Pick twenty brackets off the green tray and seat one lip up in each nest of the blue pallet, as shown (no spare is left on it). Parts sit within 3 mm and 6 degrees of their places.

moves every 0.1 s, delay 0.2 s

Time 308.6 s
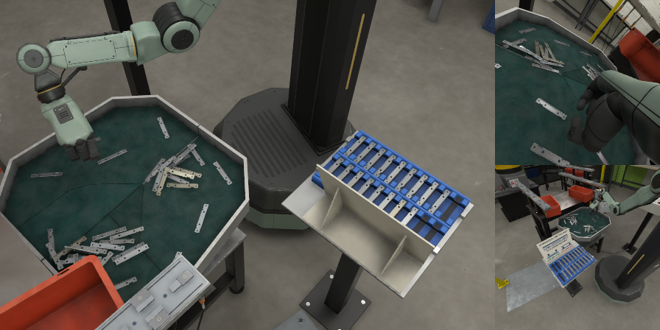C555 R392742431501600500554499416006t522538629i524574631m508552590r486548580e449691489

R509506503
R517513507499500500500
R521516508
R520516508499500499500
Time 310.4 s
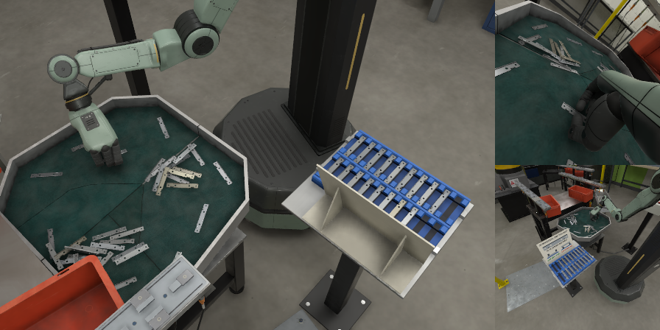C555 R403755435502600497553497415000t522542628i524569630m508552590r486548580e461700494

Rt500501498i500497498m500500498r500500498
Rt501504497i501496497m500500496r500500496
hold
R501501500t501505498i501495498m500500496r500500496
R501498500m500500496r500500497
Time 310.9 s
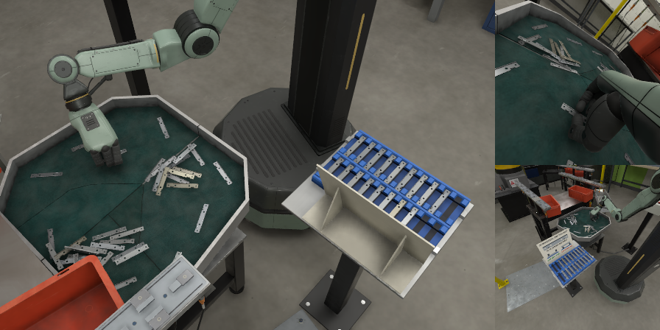C555 R404755435502600497553497415000t522542628i525568630m508552588r486548578e461700494

R500494500m500500496r500500497
R500489500t501506498m500500496r500501497
R500485500
R500481500i501495498m500500496r500501497
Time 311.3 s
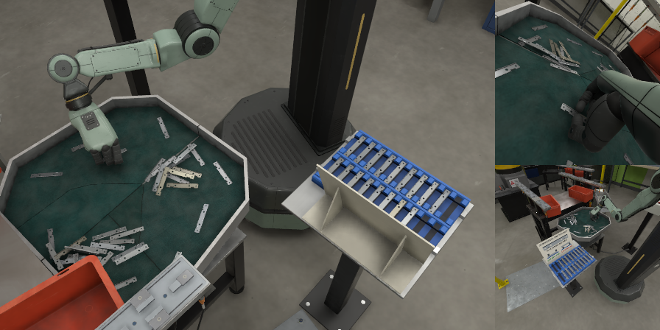C555 R404753435501600497553497415000t522542628i525568630m508552582r487548573e461700494

R500479500
R500486500m500500497r500501497
Rm500501498
hold
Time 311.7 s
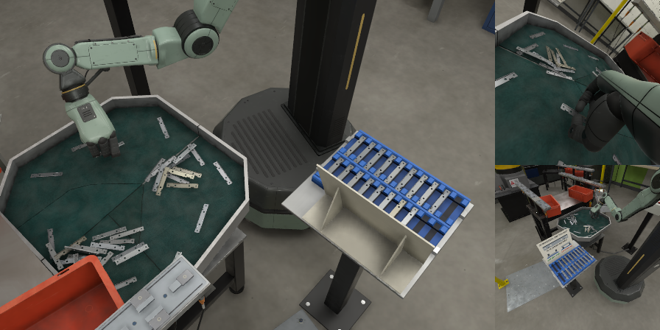C555 R404746435501600497553497415000t522542629i525568630m508552578r486549570e461700494

Rm500501499r500502499
R502499500
R513495499
R527492497
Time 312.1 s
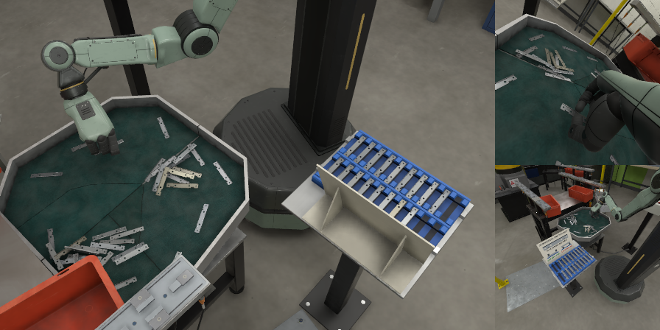C555 R404745435502600497553497415000t522542629i525568630m508553576r486551568e460700494

R538489496
R545486496
R549485496
R550484496
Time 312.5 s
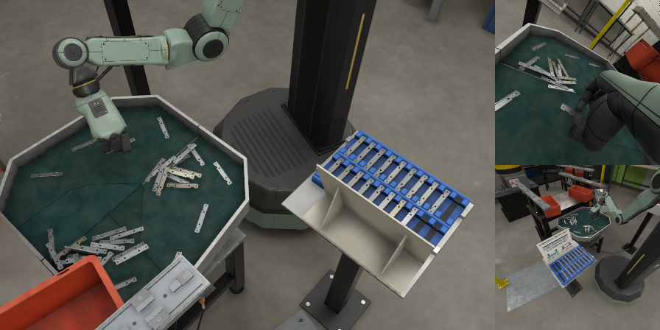C555 R417740434501600497553497415000t522542629i525568630m508554576r486552567e472706496

R550484495
R551485495
R551486495
R552487495
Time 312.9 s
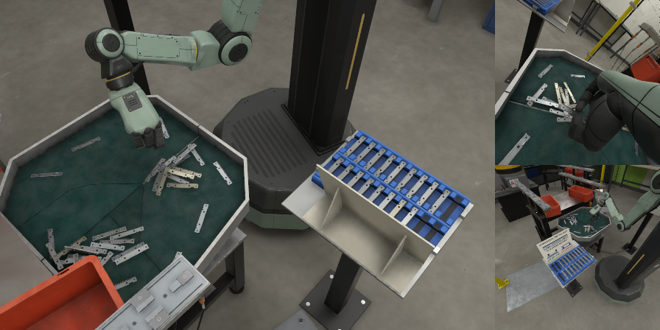C555 R436734433500600497553498415000t522542629i525568630m508554576r486552567e483711499

R552489495500499498500
R552490495
R552492495500498499500
R553493495
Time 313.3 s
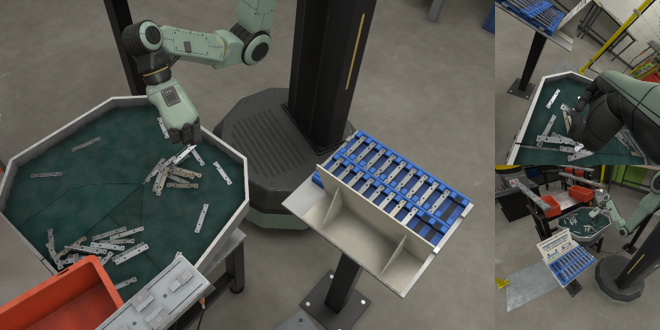C555 R463728431501600498553497415000t522542629i525568630m508554576r486552568e498715505

R553495495499498499500
R553496495499497498500
R553497495500497498500
R553498494500498499500
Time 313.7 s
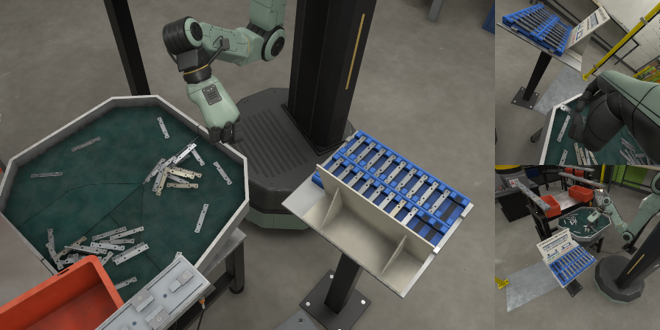C555 R483725429500600498555498417000t522542629i525568630m508554576r486552567e506716509

R553498493499497499500
R552498491499497499500
R551498487499497499500
R550498485499497498500
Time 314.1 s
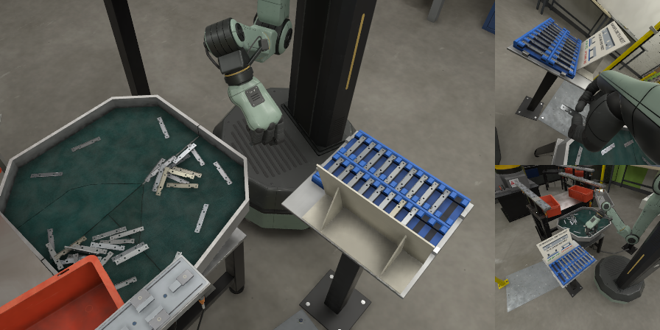C555 R510724426501600498559498419000t522542629i525568630m508554576r486552568e511716516

R549498482499497498500
R548498478499497499500
R547499474500497499500
R546499471500497499500
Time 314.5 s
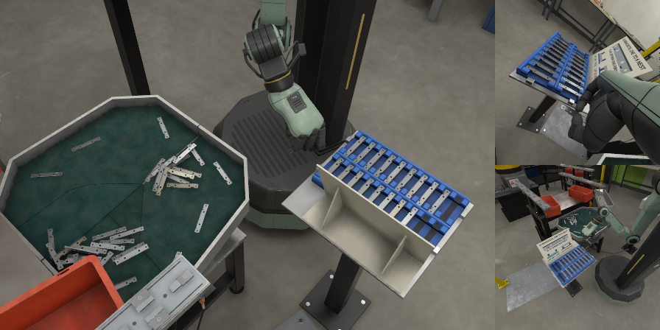C555 R532723420501600498562498422000t522542629i525568630m508554576r486552568e511716510

R544499469499497498500
R543499467499497498500
R541500464499498499500
R539500462499498499500
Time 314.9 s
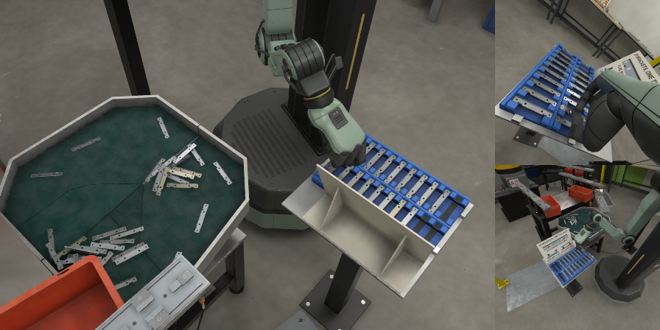C555 R553722407502600499566498425000t522542629i525568630m508554576r486552568e515714495

R538499461499497499500
R538499461
R537500463499498499500
R535501464
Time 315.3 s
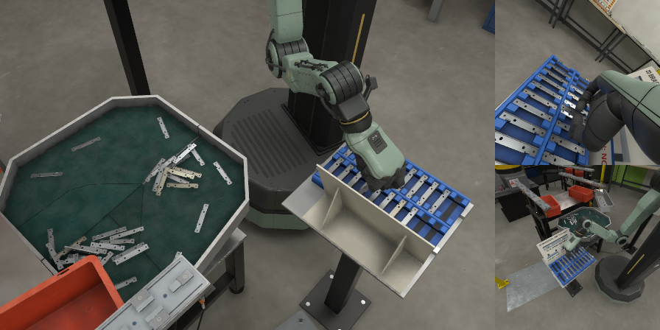C555 R570722391502600499569498427000t522542629i525568630m508554576r486552568e523708479

R529505467498499500500
R522509472
R514513478
R509514483
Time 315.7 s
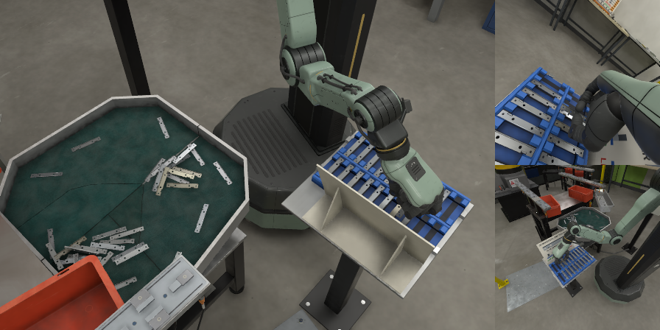C555 R583724378502600499570498429000t522542629i525568630m508554576r486552568e529703470

R504509490499500499500
R501503496
hold
hold
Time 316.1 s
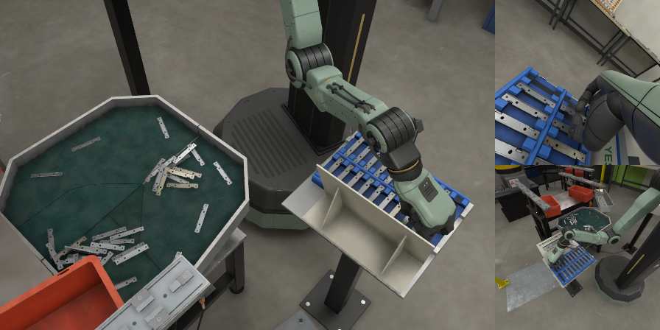C555 R588729371502600499570498429000t522542629i525568630m508554576r486552568e532700465

R499503499
R499507499499501500500
R500508500
R500506501
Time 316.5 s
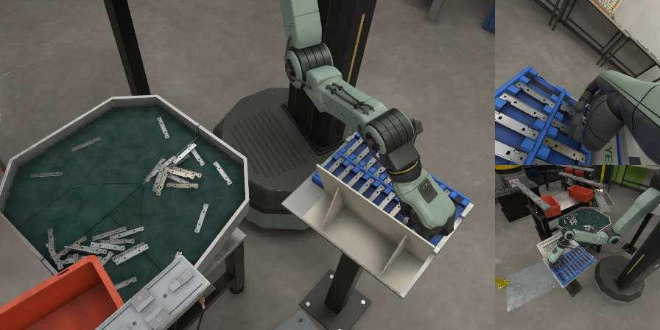C555 R588730370503600498570497429000t522542629i525568630m508554576r486552568e531701466

R500504500
R500503500t501505498i500496499
R500502500501500500500t500502499i500499499
Rt500499500i500500499
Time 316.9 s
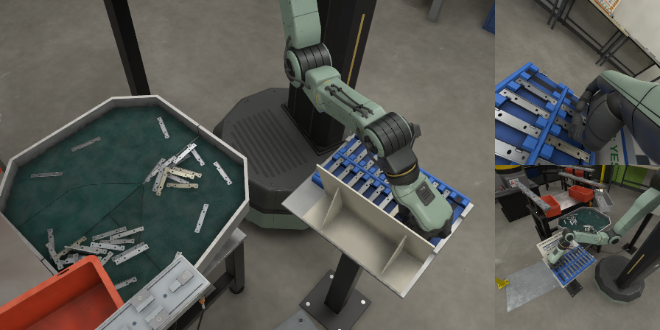C555 R588732370503600497570496428000t522542629i525568630m508554576r486552568e531701467

R500502500i500501499
Rt500498500i500501500
Ri500502500
Rt500496501i500503500
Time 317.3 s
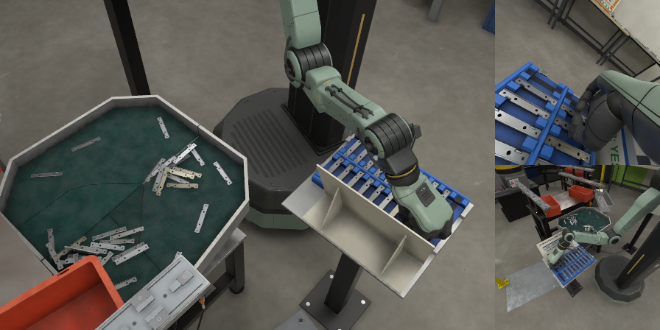C555 R588732370502600498570497428000t522542628i525569630m508554576r486552568e531701466

Rt500495501
Rt500494501
hold
Rt500495502
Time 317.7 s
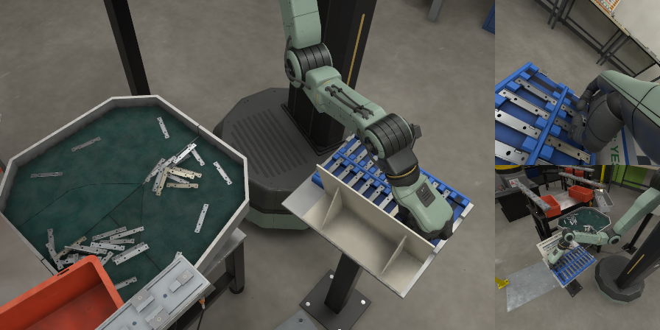C555 R588732370502600498570497428003t522540628i525571630m508554576r486552568e531701466

hold
hold
R499497501t501497502
R498491503t500498502i499502501m500499510r500497509
R496483508501500501500t500500501
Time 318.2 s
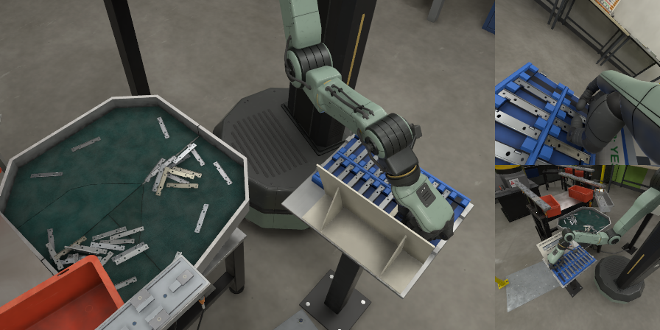C555 R588732370502600498570497428006t522537628i525572630m508554576r486552568e531701466

R492478516502501502500t499503499i499502500r500499508
R484478525501501502500t500503499m500500506r500499506
R475481531501502501500m500500503r500499504
R468485535501504501500m500500503
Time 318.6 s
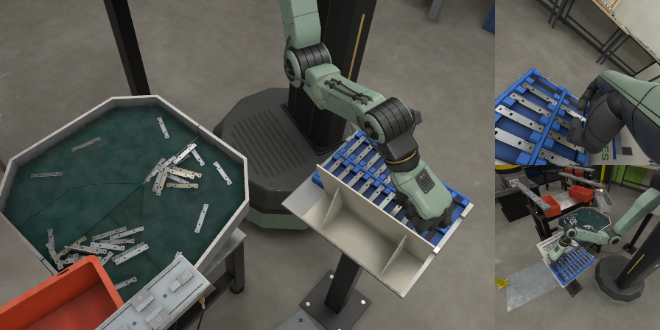C555 R585724376501600499569499428007t522537629i524574631m508552586r486549577e531701467

R465489536501505501500
R464491536501505500500
R463490536502505500500
R461491534502506501500
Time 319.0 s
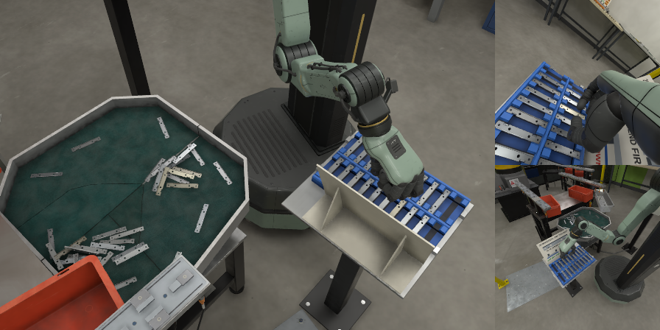C555 R571718391500600499564499423006t522539629i524574630m508552589r487548580e525708478

R459492532501506501500
R457494528501506501500
R454495524502507501500
R451497517502507501500
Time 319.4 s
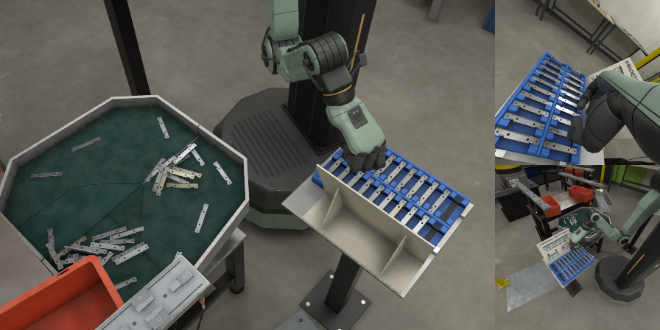C555 R553714405501600499557498418006t522539629i524574630m508552589r487548580e517713490

R449499511501506501500
R448501505501507501500
R447503500501507501500
R447505494501507501500
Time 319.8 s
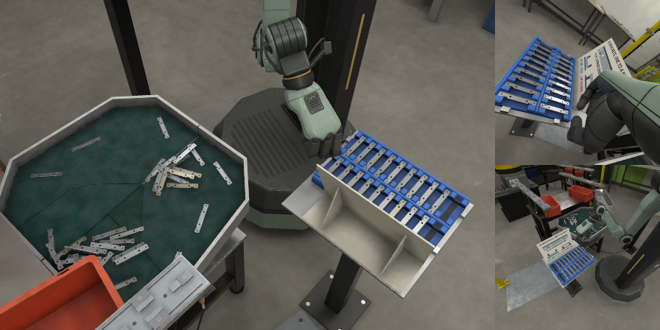C555 R528713412501600499547499412006t522539629i524574630m508552589r487548580e511715499

R448506489501508501500
R449507486500508501500
R450507485500508501500
R450507484500508501500
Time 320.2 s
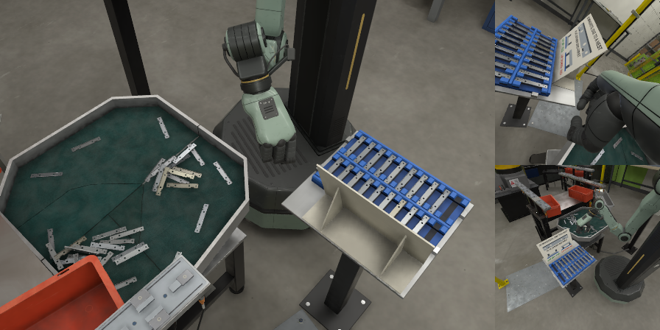C555 R505715408501600500537500407006t522539629i524574630m508552589r487548580e506714497

R450507483500508501500
R450508484500508501500
R450508484500507502500
R450507483499507502500
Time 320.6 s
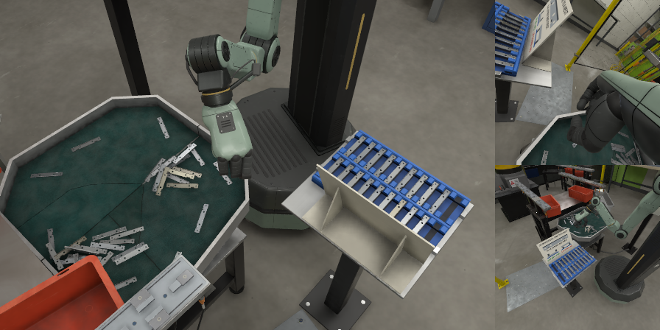C555 R486718401501600500527500404006t522539629i524574630m508552589r487548580e501713492

R450507483499508501500
R450508484500508501500
R449508484500508501500
R449507483499507501500
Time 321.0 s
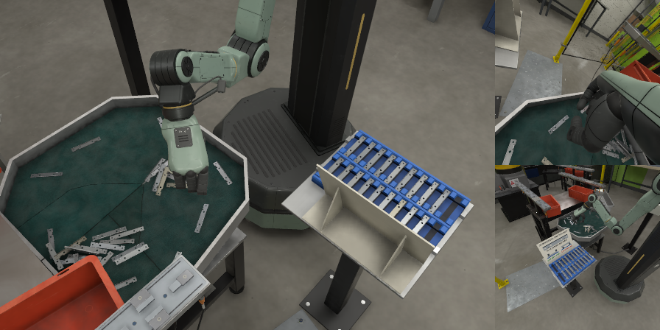C555 R465722394501600500516500401006t522539629i524574630m508552589r487548580e493710486

R450507483499507501500
R450507484499507501500
R450507484499507501500
R450509484500507501500
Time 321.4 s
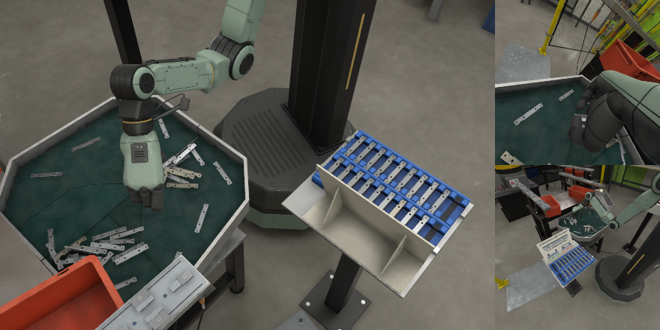C555 R443725386501600501506500400006t522539629i524574630m508552589r487548580e483705479

R450510484500507501500
R451512484499506502500
R452513485499506502500
R454514486499506501500
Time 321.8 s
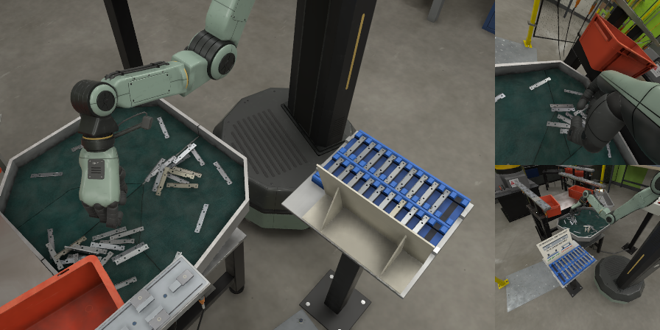C555 R421729379501600501496501400006t522539629i524574630m508552589r487548580e472697472

R458515487499505501500
R463515488499504502500
R468513490499503502500
R474511491
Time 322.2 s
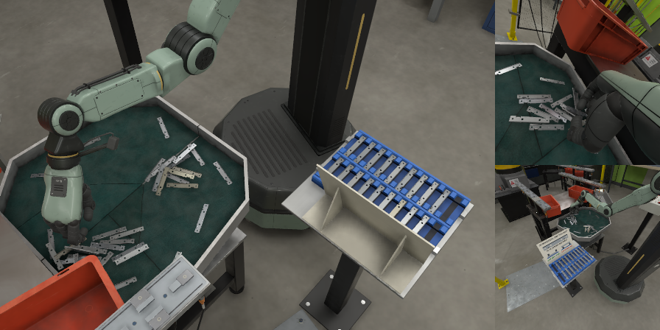C555 R402736372501600501488501401006t522539629i524574630m508552589r487548580e461686465

R479509493499501501500
R487505497
R495501499
hold
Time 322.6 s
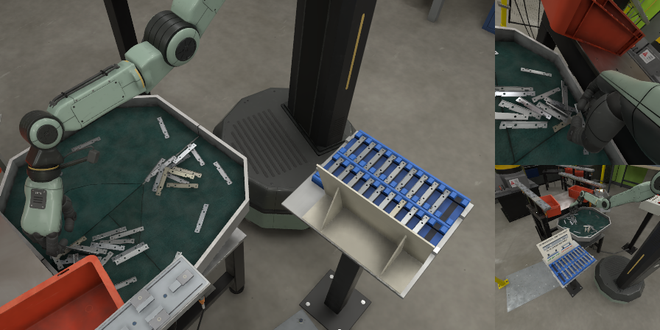C555 R391741369501600501486501401006t522539629i524574630m508552589r487548580e452674459

hold
R510504504499494501500
R519508508499489500500
R520509509499487500500
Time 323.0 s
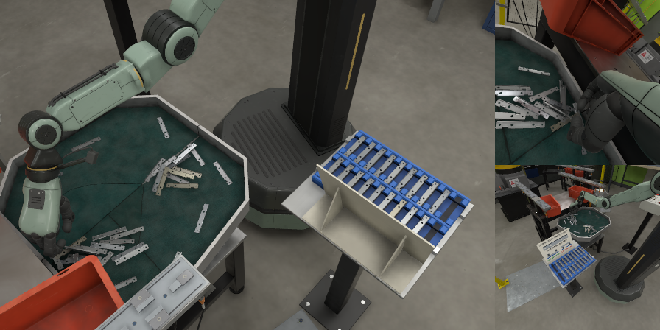C555 R391741369500600500487500401006t522539629i524574630m508552589r487548580e451674459

R518507508499487500500
R518508507500487499500
R518508507500487499500
R518507508499487499500
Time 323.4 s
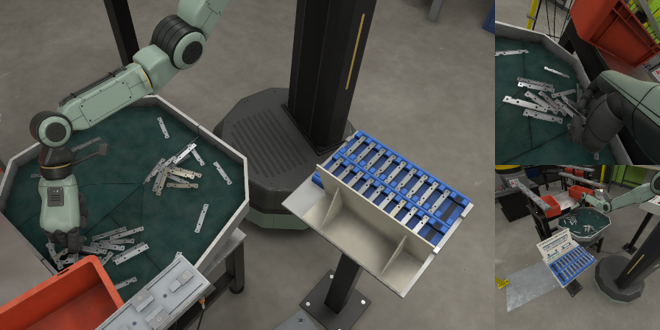C555 R400745373500600498507498400006t522539629i524574630m508552589r487548580e455680463

R519509508499487499500
R518513508499487500500
R516515506499488500500
R510516504500493499500
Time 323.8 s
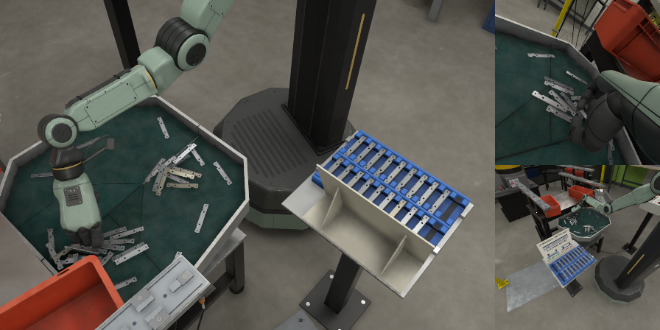C555 R409750376500600497530497405006t522539629i524574630m508552589r487548580e457684465

R504514502
R501508501
hold
Ri500500502
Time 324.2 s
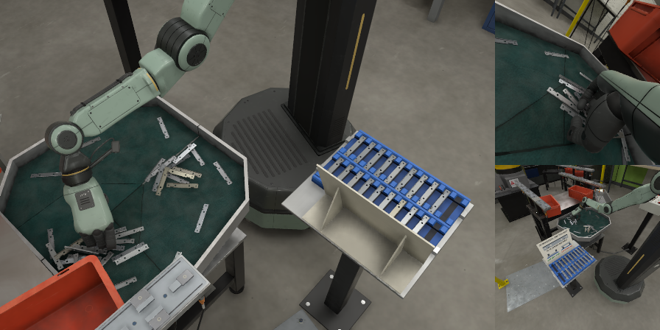C555 R412754377501600496536496407005t522539629i524574629m508552589r487548580e457683465

Rt500501500
Rt500504500i500497502
Rt500504500
Rt500504500i500496501
Rt500503500i500496501
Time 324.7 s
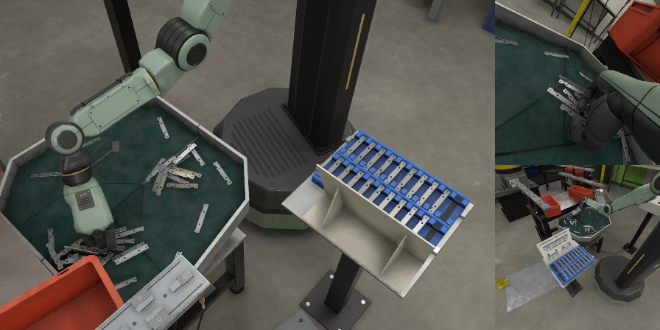C555 R412754377501600496536496407002t522541629i524572629m508552589r487548580e457683464

Rt500503500
Rt500503500i500502502
Rt500504500i500502501
Rt500504500
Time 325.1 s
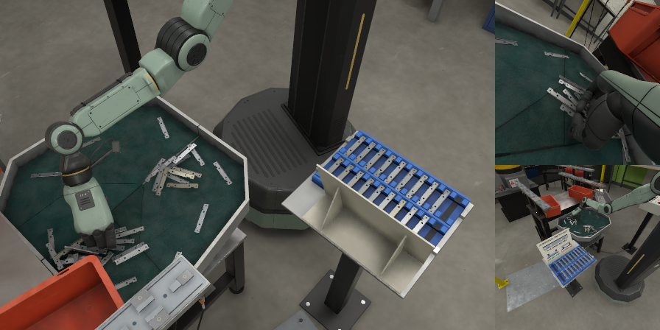C555 R412754377501600496536496407000t522545629i525569630m508552589r487548580e457683464

Rt500504499
Rt500500499i500500501r500500499
Rt500501498i500498500m500500498r500500497
Rm500500496r500500496
Ri500498500r500500496
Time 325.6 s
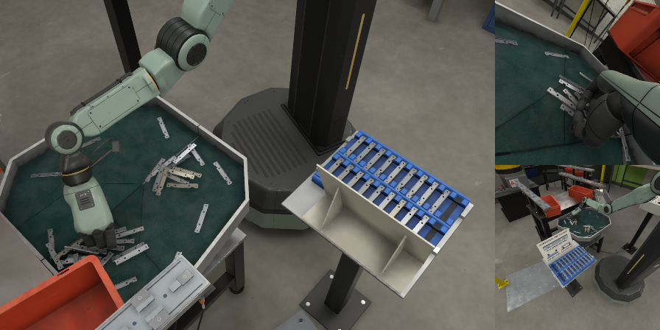C555 R412754377501600496536496407000t523549628i525570629m508552589r487548580e457683464

Rt500501500i500498500m500500496r500500496
Ri500498500m500500496r500500497
Rt500502499i500498500m500500496r500501497
Rt500503499i500498500m500500496r500501497
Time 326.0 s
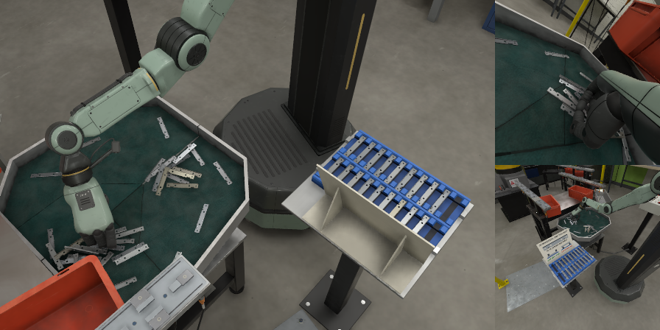C555 R412754377501600496536496407000t523549627i525568628m508552585r487548575e457683464

R500502501i500498500m500500496r500501497
R500500501t500501500i500499501m500500496r500501497
R500496501t500499501i500501502m500501497r500501498
R500490500m500501500r500501500
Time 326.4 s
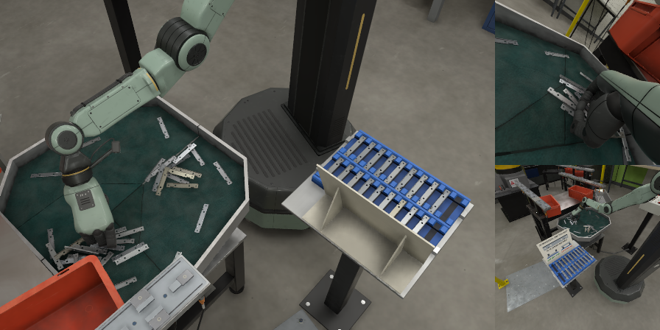C555 R412754377501600496536496407000t522551627i525567628m508553580r486549571e457683465

R500485500i500500501m500500503r500500502
R500481500t500503499i500497499r500500503
R500479500t501505498i501495498m500500501r500500501
R500486500m500501498r500501498
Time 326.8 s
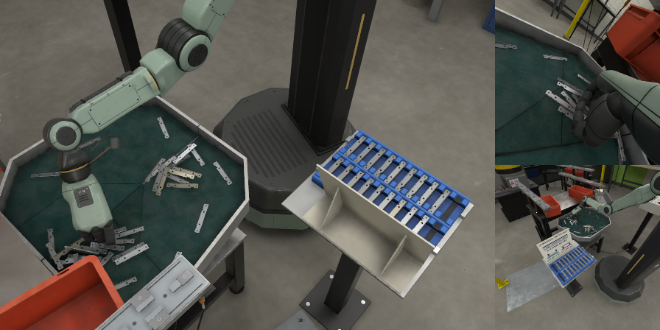C555 R412750378501600496536496407000t522550628i525567630m508553579r486550570e457684465

Rt500502499i500498499m500500497r500501497
Rt500501500i499500500m500500498
Rm500500501r500499501
R501500501t500501500m500500502r500499502
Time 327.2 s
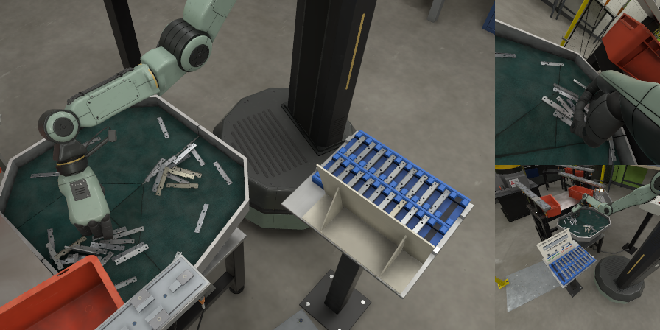C555 R412745378501600497536496407000t522551628i525566630m508554578r486551570e458685466

R508499509502502501500t500498500i500501500m500499503r500499504
R515498517504505501500t500492500i499504500m500498505r500499506
R520498522502507500500t500489500i499507500m500497507r500499507
R521498525501509500500t500490501r500499506
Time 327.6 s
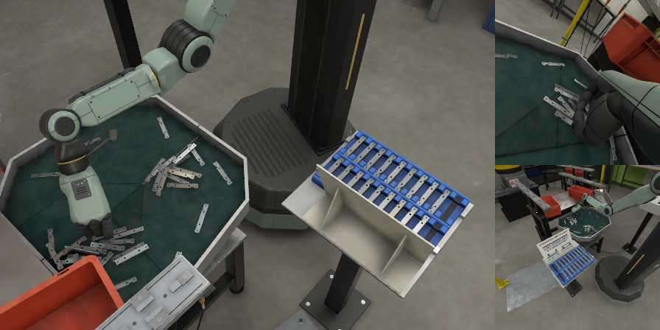C555 R413745379500600498534498406000t522550628i525567630m508553580r486550571e460687467

R522498527501510500500m500500503r500499504
R524498528500510500500m500501502
R525498530500511500500m500501502
R526498530501511499500m500501502
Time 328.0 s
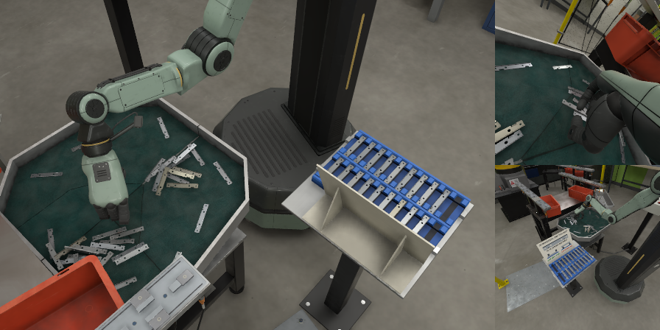C555 R424743392499600500520500402004t522539629i524574630m508550586r487548579e475703482

R525498529501511499500m500501502
R522498527501509499500
R519498523501507499500
R515499518501506500500
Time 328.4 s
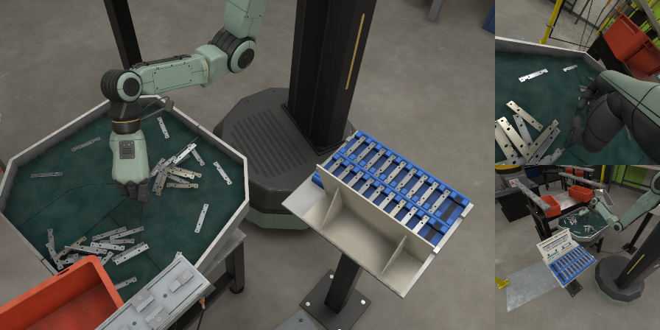C555 R433742403499600499505499400005t522538629i524574630m508552589r487548580e486710492

R512500514500504500500
R507500508
hold
hold
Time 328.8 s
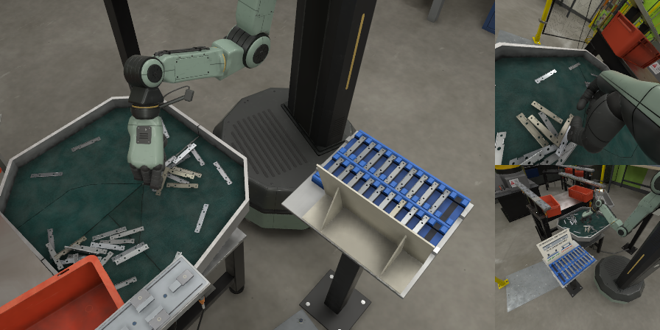C555 R441741412499600499495499400005t522538629i524574630m508552589r487548580e495713500

hold
R513505499
R527510498499500500500
R534513498
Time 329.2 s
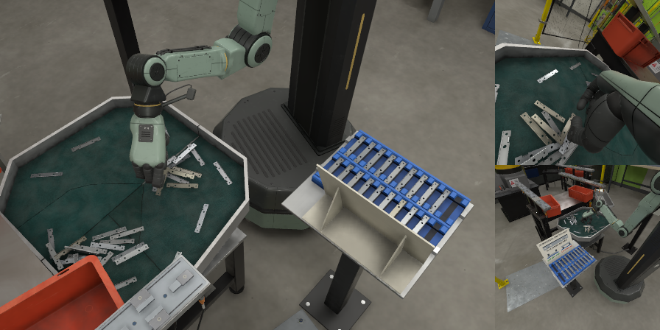C555 R442742412500600499495499400006t522538629i524574630m508552589r487548580e496714501

R535514498498500500500
R529516498
R522517499498500500500
R512516499
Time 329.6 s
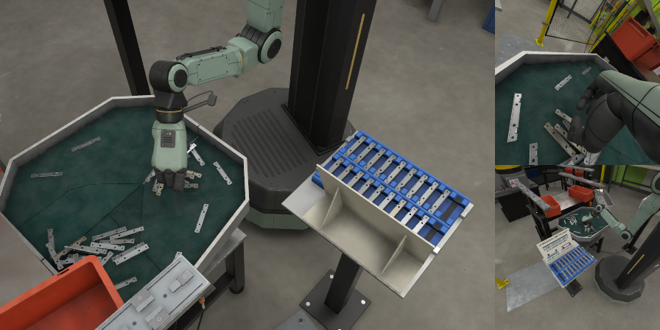C555 R455747412499600498495498400005t522538629i524574630m508552589r487548580e503715507

R505514500
R501508500
hold
hold
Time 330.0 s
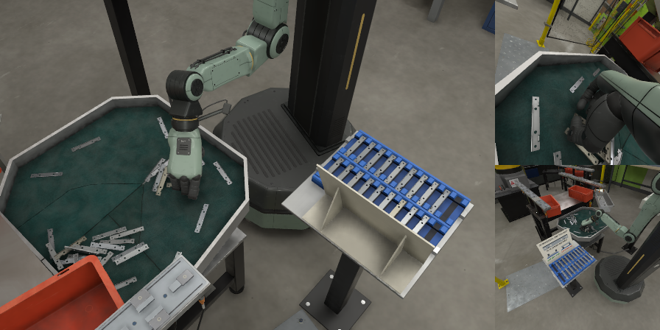C555 R461754411499600497495497400005t522538629i524574630m508552589r487548580e508716511

Rt500502499i500499500
Rt500505499i500495500
Rt500505500
Ri501495500
Rt500502500i501495500
